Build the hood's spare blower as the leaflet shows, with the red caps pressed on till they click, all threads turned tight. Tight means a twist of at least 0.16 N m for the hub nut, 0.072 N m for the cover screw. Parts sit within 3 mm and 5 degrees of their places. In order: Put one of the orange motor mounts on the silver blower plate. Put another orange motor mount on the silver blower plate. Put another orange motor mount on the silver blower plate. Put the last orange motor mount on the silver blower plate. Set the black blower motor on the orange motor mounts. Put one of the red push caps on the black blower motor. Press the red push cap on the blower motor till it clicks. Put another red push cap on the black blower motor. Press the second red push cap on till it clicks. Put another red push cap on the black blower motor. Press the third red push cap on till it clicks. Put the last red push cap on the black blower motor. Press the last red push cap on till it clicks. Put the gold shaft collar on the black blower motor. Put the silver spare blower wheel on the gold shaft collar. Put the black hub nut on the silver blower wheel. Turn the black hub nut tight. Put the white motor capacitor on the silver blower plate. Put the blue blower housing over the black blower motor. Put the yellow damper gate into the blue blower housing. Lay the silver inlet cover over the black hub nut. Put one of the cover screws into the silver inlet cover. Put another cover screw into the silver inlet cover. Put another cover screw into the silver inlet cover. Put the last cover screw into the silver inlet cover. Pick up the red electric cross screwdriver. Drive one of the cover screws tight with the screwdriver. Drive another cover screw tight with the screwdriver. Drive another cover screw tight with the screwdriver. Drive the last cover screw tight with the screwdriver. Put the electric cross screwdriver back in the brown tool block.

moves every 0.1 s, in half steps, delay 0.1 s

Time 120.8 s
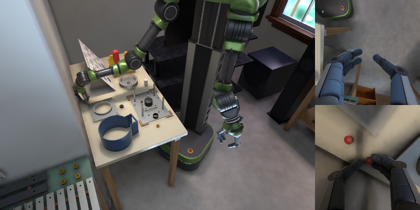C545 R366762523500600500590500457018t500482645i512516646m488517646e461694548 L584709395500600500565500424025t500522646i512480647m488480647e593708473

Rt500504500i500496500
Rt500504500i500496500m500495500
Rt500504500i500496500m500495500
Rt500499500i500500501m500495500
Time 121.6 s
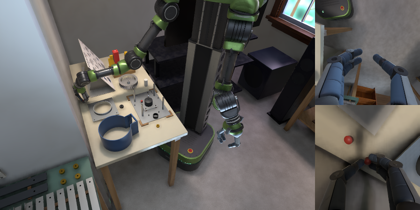C545 R366762523500600500590500457008t500485645i512511647m488509647e461694548 L584709395500600500565500424025t500522646i512480647m488480647e593708473

Ri500494498
hold
Rt500507497
hold
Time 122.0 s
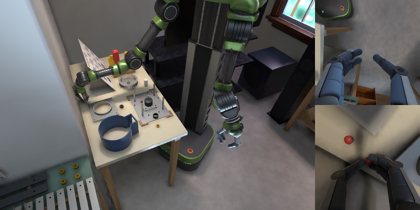C545 R366762523500600500590500457006t500488645i512511646m488509646e461694548 L584709395500600500565500424025t500522646i512480647m488480647e593708473

hold
R504496501
R504482501
R510460499
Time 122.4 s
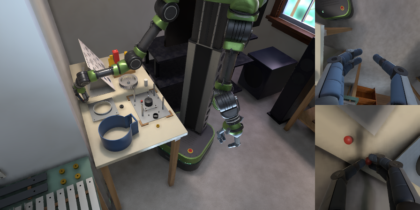C545 R366762523500600500590500457006t500488645i512511646m488509646e461694548 L584709395500600500565500424025t500522646i512480647m488480647e593708473

R519440491
R549432475500498500500
R577432459500496500500
R604438446500494500500
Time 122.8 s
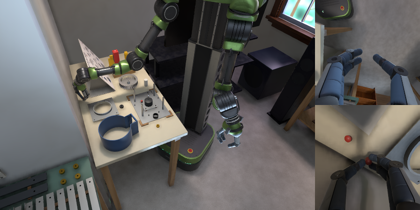C545 R370754521500600500590500457006t500488644i512511647m488509646e464696549 L584709395500600500565500424025t500522646i512480647m488480647e593708473

R615440440500494500500
R621442437500494498500
R623442437500494498500
R625444439500494498500
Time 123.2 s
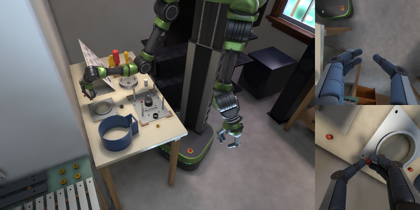C545 R387744511499600500592501460006t500488644i512511647m488509646e476703549 L584709395500600500565500424025t500522646i512480647m488480647e593708473

R629448442500494498500t500506498i500493497m500494497
R634452450500494498500
R638460457500494498500
R643468467500494498500
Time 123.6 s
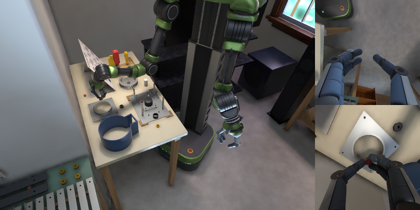C545 R407735502499600500593500463005t500487645i512511646m488509646e486707548 L584709395500600500565500424025t500522646i512480647m488480647e593708473

R646478476500494498500
R650486488500494500500
R651492496500494500500
R650498502500492500500
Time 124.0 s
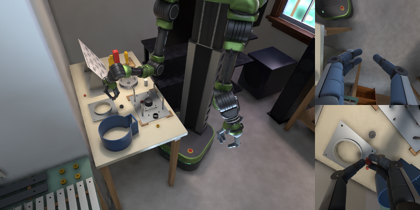C545 R430732498499600500594501467005t500487645i512511646m488509646e497711552 L584709395500600500565500424025t500522646i512480647m488480647e593708473

R650500502498492500500
R649500500496490501500
R649500496496490503500
R639500495496490503500
